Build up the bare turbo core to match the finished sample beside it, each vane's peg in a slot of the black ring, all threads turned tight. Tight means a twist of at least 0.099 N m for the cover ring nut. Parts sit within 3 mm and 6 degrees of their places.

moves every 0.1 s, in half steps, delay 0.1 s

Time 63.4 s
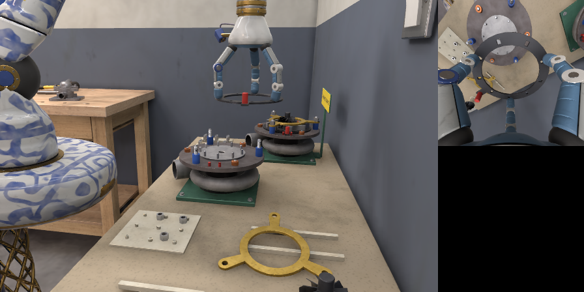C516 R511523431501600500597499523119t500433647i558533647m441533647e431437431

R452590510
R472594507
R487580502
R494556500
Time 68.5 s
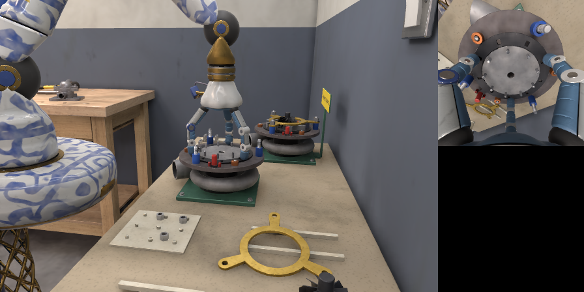C516 R502553434501600500597499523124t500429647i560534647m439535647e436440434

R500458500t500498499i502502499m498501499
R500460500t500501500
R500476500i499499500m501499500
R500490500
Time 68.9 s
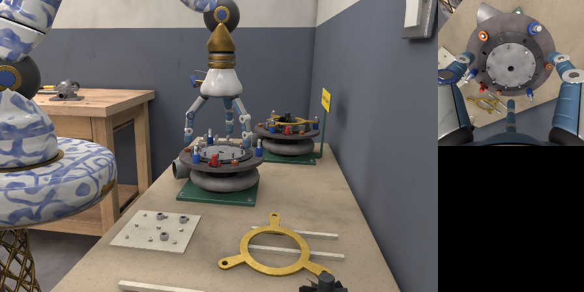C516 R502545434501600500597499524131t500426647i564537646m436537646e433438432

hold
hold
R495486515t500505500i495497500m505497500
R490472535500502500500t500511500i490495500m510494500
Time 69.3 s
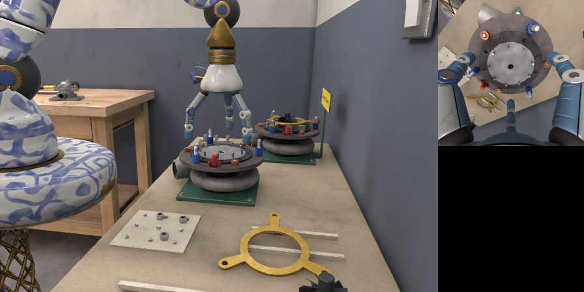C516 R501543436501600500597499524124t500430647i561535647m439535646e432438432

R483472553500506500500t500510500i489494500m511494500
R481484563499508502500t500508500i489494500m511494500
R481494570499510502500t500505500i489494500m511494500
R480500572500510500500t500505500i489494500m511494500
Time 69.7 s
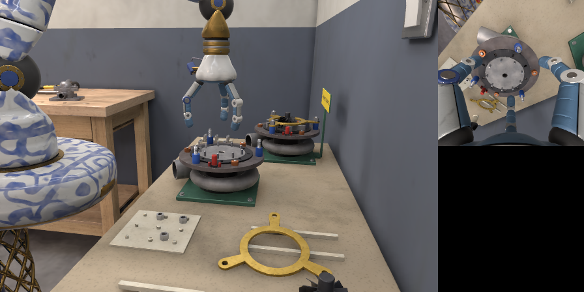C516 R497540449501600499598499517096t500440647i547527647m453527646e428436435

R479504571500512500500t500506500i489494500m511494500
R479506571500512500500t500508500i490494500m511494500
R479510569502510501500t500509500i490494500m510494500
R479512569502510501500t500509500i490494500m510494500
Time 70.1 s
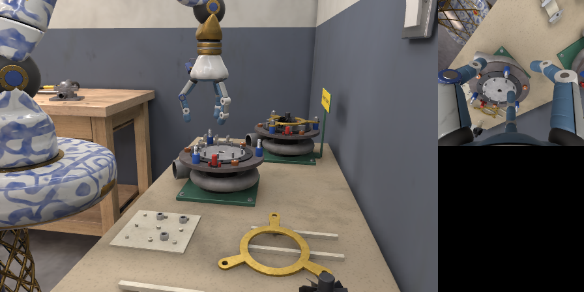C516 R493542464501600500600500510071t500450647i535520647m466520646e427437440

R479516569502510501500t500509500i490494500m510494500
R479518569500510500500t500512500i490494500m510494500
R480522567500510500500t500512500i490494500m510494500e498514540
R481524565500512500500t500513500i491495500m509495500
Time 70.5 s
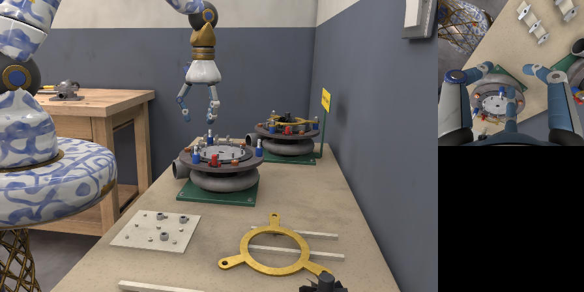C516 R489546478500600499600500502044t500464647i523513647m477513647e427439447

R481528565502512501500t500513500i495497500m504497500
R481532563502510501500t500513500i496498500m503498500
R482538562502510501500t500505498i492495497m508496497
R483544558500510500500t500502500i499499500m501500500
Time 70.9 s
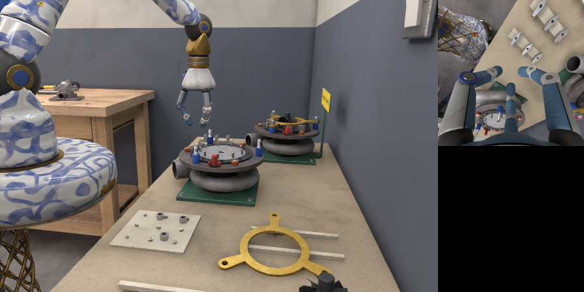C516 R485553491500600500600500494025t500476646i516509646m484509645e428444455

R486550550500510500500t500503499i497498499m503499499
R487556542502510501500t500511497i491495496m509495496
R492554527503506499500t500501500i501501500m499500500
R495548513t500499501i504503502m496502502
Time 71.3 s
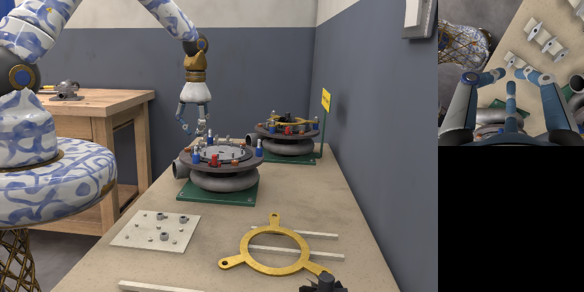C516 R483563499500600500599500489014t500483645i511507644m488507644e430450463

R496530505t500496502
R499510502500502500500
hold
R500498500500500500500i501500500
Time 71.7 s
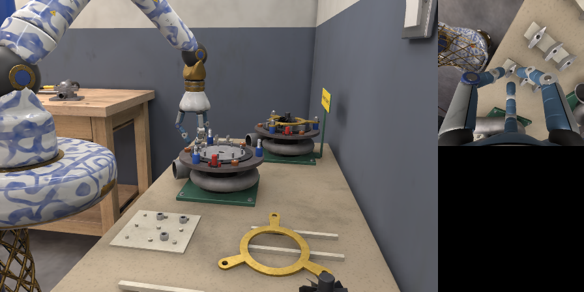C516 R483567499500600500599500488026t500479647i517511647m482510647e431452465

R500502500
R501512498
R503522499
R504526499500498500500
R502522501
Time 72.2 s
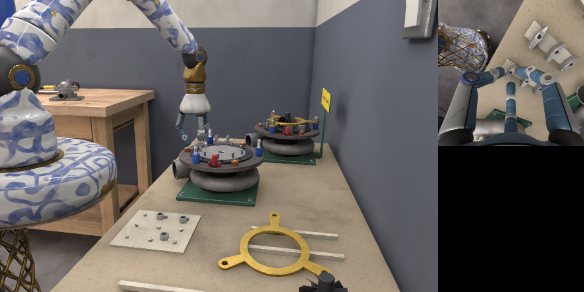C516 R483570499500600500599500488026t500479647i518510647m482510647e433453466

R500514500
R500504500
hold
hold
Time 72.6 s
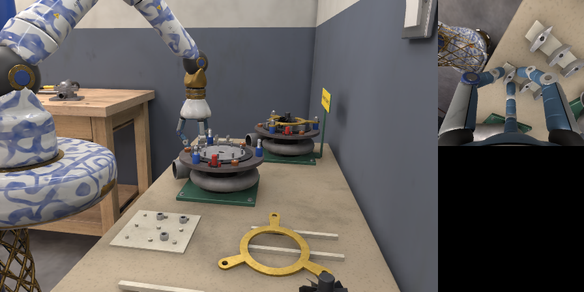C516 R483572499500600500599500489026t500479647i518510647m482510647e434454466

Rt500505500i495497500m504497500
hold
Rt500505500m505497500
Rt500505500i495497500m505497500
Rt500505500i495497500m505498500
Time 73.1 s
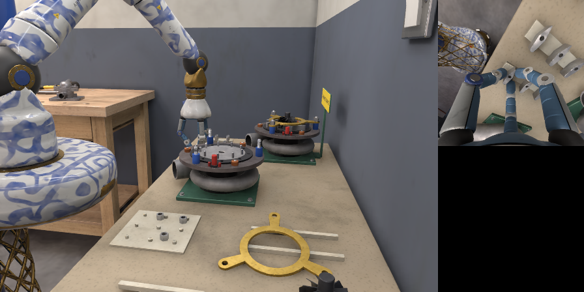C516 R483572499500600500599500489016t500484647i514508647m486507647e434454466

Rt500501499i499499499m501499499
Rt500504498i496497497m505497497
Rt500507496i492494495m508494495
Rt500510495i490493494m510493494
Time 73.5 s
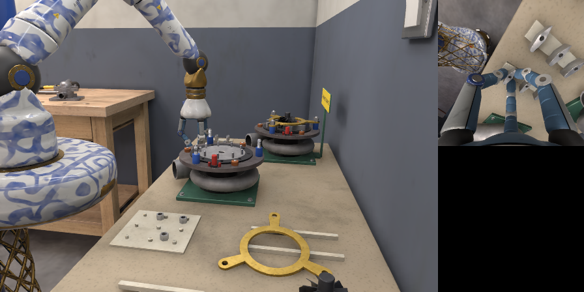C516 R483572499500600500599500489010t500485647i511507646m490507646e434454466

Rm508493495
R500496500i494494496m506494496
R500488500t500509496i495493496m504493496
R501470496
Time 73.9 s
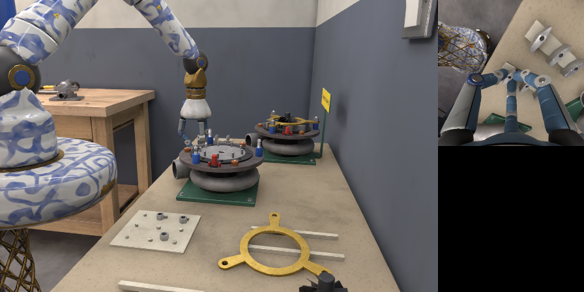C516 R483572499500600500599500489008t500486646i508507645m492506645e433454466

R503446492500498500500
R505424474499490502500i496493497m504493497
R512408449499480502500
R518408419499472504500
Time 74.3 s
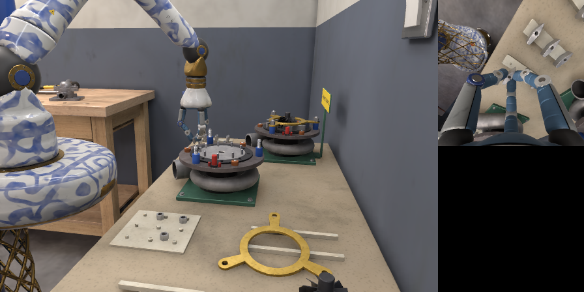C516 R484560496499600500600501494008t500485647i508506645m492506645e430446458

R525420396499468504500t500510495i497492497m503493497
R528438381498466506500
R529454372498466506500
R531468369498466506500e499482449
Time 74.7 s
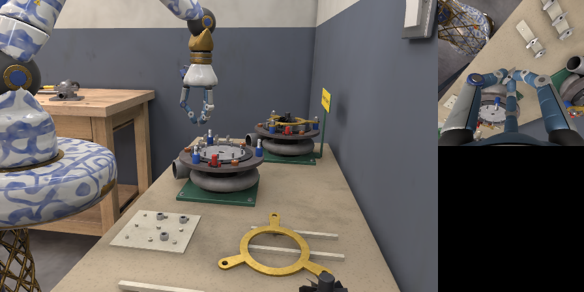C516 R490543471497600499598503519008t500485647i508506645m492506645e428439443

R530480364498466506500e505488457
R530490364498466506500
R532498365499466504500i498492497m502493497
R529508372499470504500
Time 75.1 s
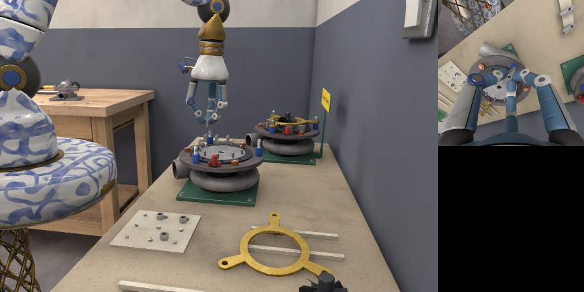C516 R495541446494600498592506540008t500485647i508506645m492506645e430437434

R527518384499474504500
R520526409499480504500
R514532439
R507526469498496499500
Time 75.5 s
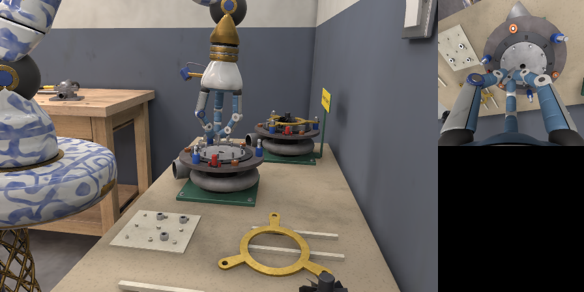C516 R500546423492600496583509555008t500485647i509506645m492505645e437439429

R504514489
Rt500511494i499493497m501493498
R500500500
hold
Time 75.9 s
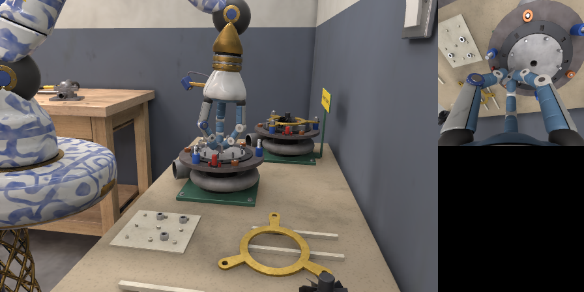C516 R501548422492600496583509555008t500485647i509506645m492505645e438440429

R500502500
R503508499500502500500
R503510499
R502508501
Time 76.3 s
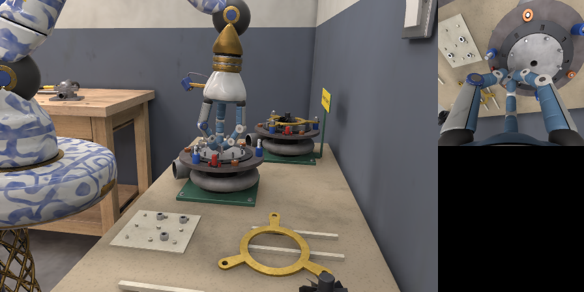C516 R501549422492600496583509555008t500485646i509506645m491505645e439440429

R500508500
R498512499
R500516500
R500516500
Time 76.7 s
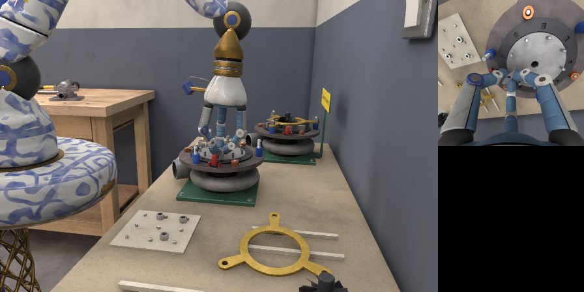C516 R501551422492600496583509555008t500485646i509506645m492505645e440441430

R500512500
hold
hold
R500500500
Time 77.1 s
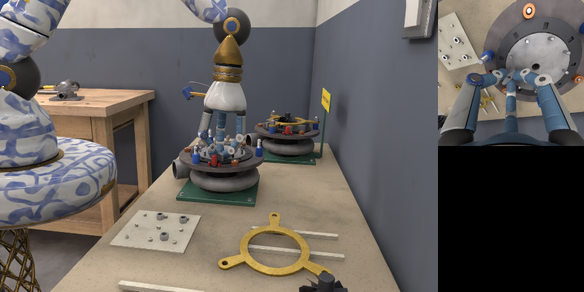C516 R501553422492600496583509555008t500485646i509505645m492505645e441442430

hold
hold
hold
Rt500510496i498495499m502495499
Rt500504498i499498499m500498499
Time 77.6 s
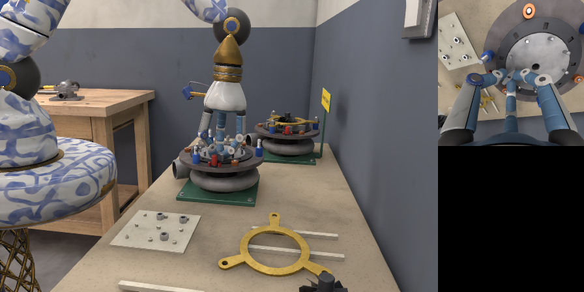C516 R501553422492600496583509555008t500485646i509506645m492505645e441442430

Rt500499500i501500500m499500500
Rt500499500i501500500m499500500
Rt500499500i502501500m498501500
Rt500498500i503501500m497501500
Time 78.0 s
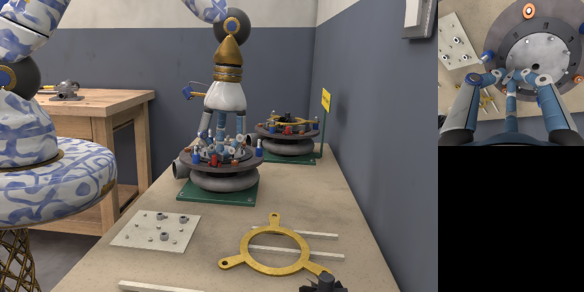C516 R501553422492600496583509555011t500483647i510507645m491506645e441442430

Rt500496499i505502500m495503500
Rt500496500i506503501m493503501
Rt500498500m494503501
Ri504502501
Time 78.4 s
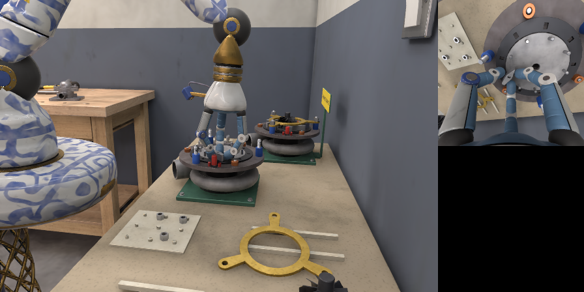C516 R501553422492600496583509555022t500479647i515509645m485509645e441442430

R500498500m496502501
R500484500i502501501m497502502
R499464502
R498448518500504500500m499500500
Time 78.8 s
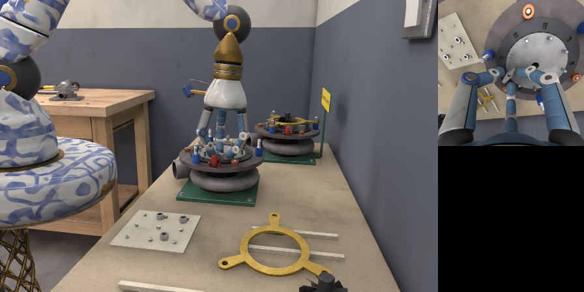C516 R501548422492600496583509554027t500479647i518510646m481511647e439440429

R496444541501510498500
R493454572501518498500
R491470597499526497500
R488490615499530497500
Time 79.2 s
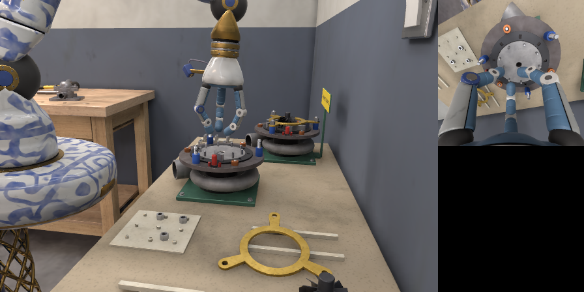C516 R499540438494600496591507542027t500479647i518510647m481511646e433438432

R486506622499532496500
R485520624501532496500m501500500
R486528622501532496500
R488536621501532496500
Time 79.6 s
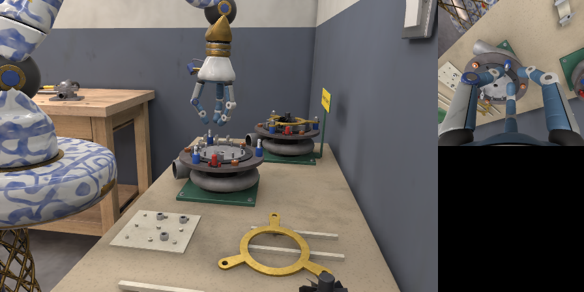C516 R497543461495600497597505523026t500479647i518510647m482511646e433440441

R487542619502532494500e507528564
R486552614502534494500e507534569
R488558610504534495500e509540569
R491562595504528495500
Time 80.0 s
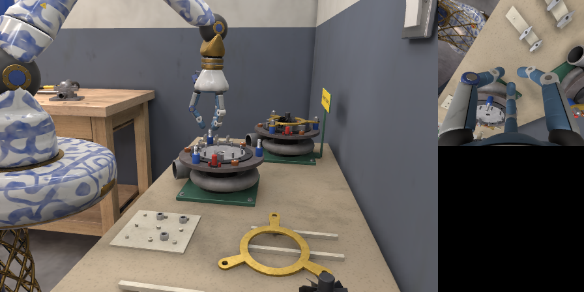C516 R494554485498600499600502499026t500479647i518510647m482511646e434447455

R492564576503522497500
R495558549503514497500
R499548527503508499500
R501530509
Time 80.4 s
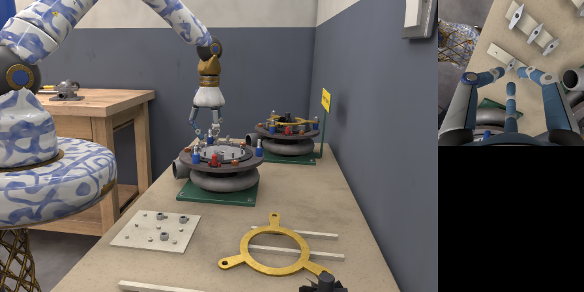C516 R493566497499600500599501488026t500479647i518510647m482511646e437455464

hold
hold
hold
R498512499
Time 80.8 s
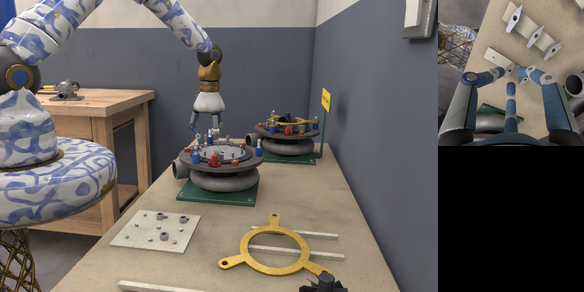C516 R493567497500600500599501487026t500479647i518510647m482511646e437455465

R498522499500498500500
R498526499
R500522500500498500500
R500514500
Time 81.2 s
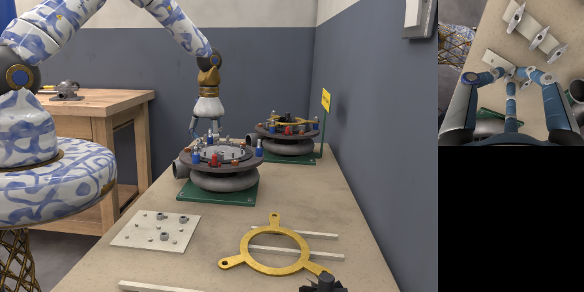C516 R493572497499600500599501489026t500479647i518510647m482511646e439457466

hold
hold
hold
Rt500505500i496498500m504498500
hold
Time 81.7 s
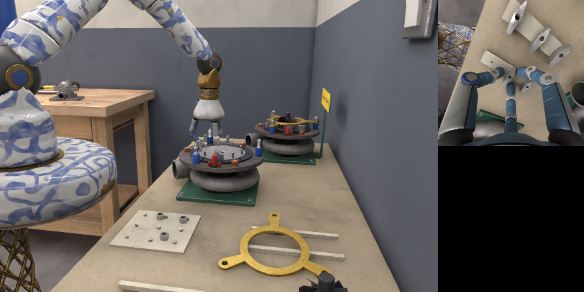C516 R493573497499600500599501489022t500481647i517510647m484510646e439458466

Rt500505500i496497500m504498500
Rt500505500i496497500m504497500
Rt500505500i496497500m504497500
Rt500501500i495497500m504497500
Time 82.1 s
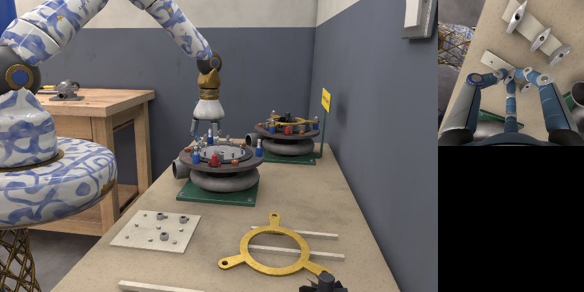C516 R493572497499600500599501489014t500486647i513508647m487508647e439458466

Rt500503498i497498498m502498498
Rt500506497i493496496m506496496
Rt500510495i491494493m509494494
hold
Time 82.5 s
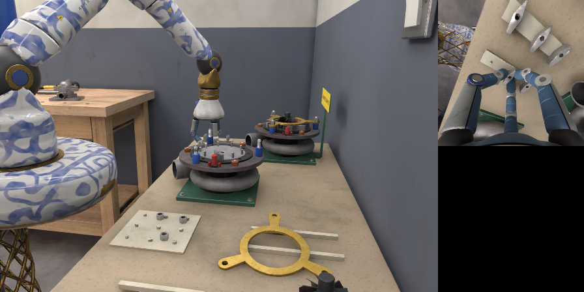C516 R493573497499600500599501489009t500486647i509507645m491507645e439458466

R500496500t500510495i493493495
R500488500i496493497m505494497
R501470496500498500500m504494497
R502450488500494500500i496492497m504493497
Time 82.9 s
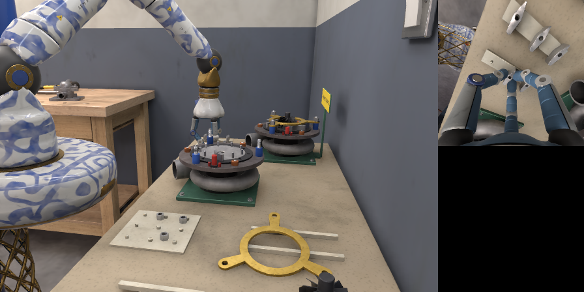C516 R493570497499600500599501489008t500486646i508507645m492507645e438456465

R506430470498482499500
R512420443497462501500
R517420417497444503500
R522428399497434503500i497492497m503493497
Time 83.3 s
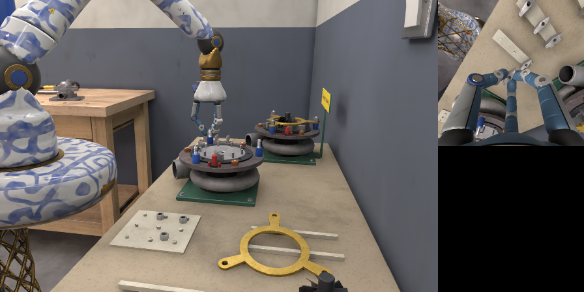C516 R496553484499600499598501519008t500486647i508507645m492506645e435447455

R524438387497432503500
R526448380497430503500
R526458375496430505500
R527468374496432505500t500511495i498491497m502493498
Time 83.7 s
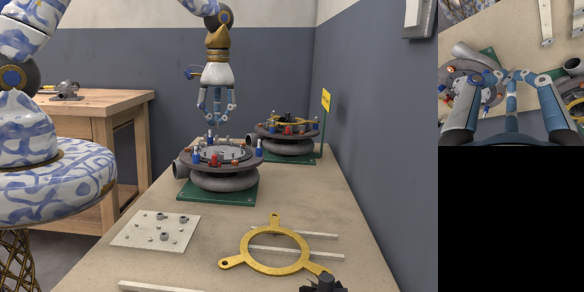C516 R500543462499600497581503559008t500486647i509506645m492506645e435441440

R527478374496432505500
R527488372496430505500e511496459
R526502380496436505500
R524516394496446505500
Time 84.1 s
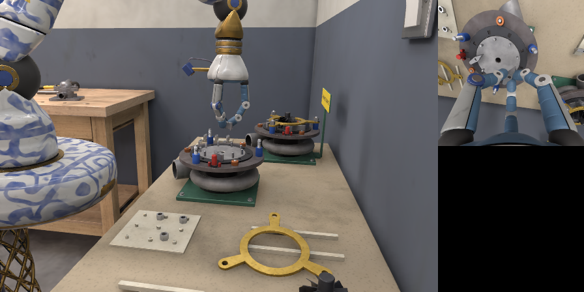C516 R506541433498600493540507591008t500485647i509506645m492506645e436439431

R517528419498462506500i498492498m501493498
R509536450499478502500
R504532478
R500516494498498499500
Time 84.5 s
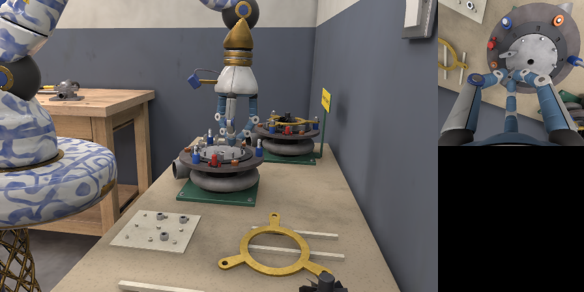C516 R508547424497600492526508596008t500485647i509506646m491506645e441441427

hold
hold
R502506501500502500500
R504510499500504500500
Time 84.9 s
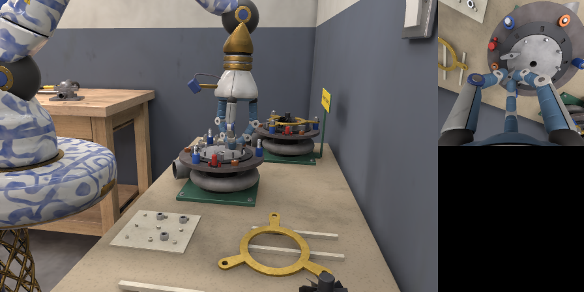C516 R508549424497600492527509596008t500485647i509506646m491506645e442442427

R504510499
R502508501
R500510500
R498514499
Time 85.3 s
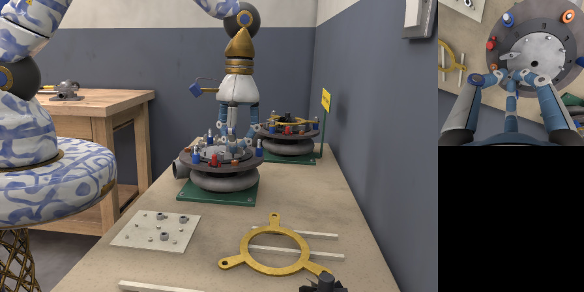C516 R509550424497600492528509596008t500485647i509506645m491506645e443443427

R498520499t500512494i499493498m501493498
R498522499
hold
hold
